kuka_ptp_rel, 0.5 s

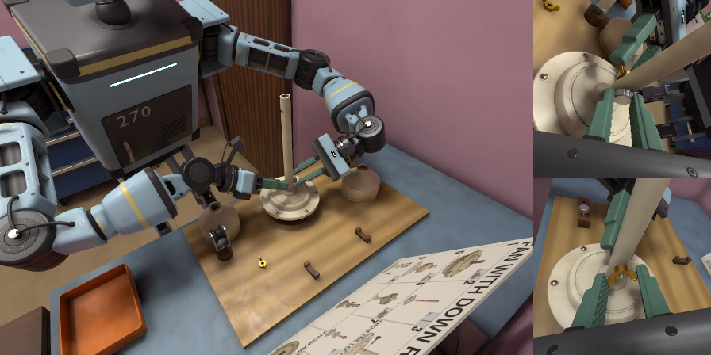R joints 87 23 -85 108 -152 36 9, 491 113 109, 42 79 -45, 86 -20 46, 32. L joints 95 40 -82 67 -37 88 -67, 506 165 107, -45 -79 -42, -83 21 51, 19. Torso joints 420. Base. Camera 854 -230 575, -58 48 -66, 69 72 -7

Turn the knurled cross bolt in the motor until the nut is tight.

R: PTP_REL {A1 -0.15, A2 0.19, A3 -0.07, A4 -0.14, A5 0.05, A6 -0.36, A7 -0.10}
R: GRIP(0.1)
L: PTP_REL {A1 -8.35, A2 11.88, A3 8.57, A4 20.26, A5 -7.45, A6 -24.20, A7 -29.47}
L: GRIP(0.0)
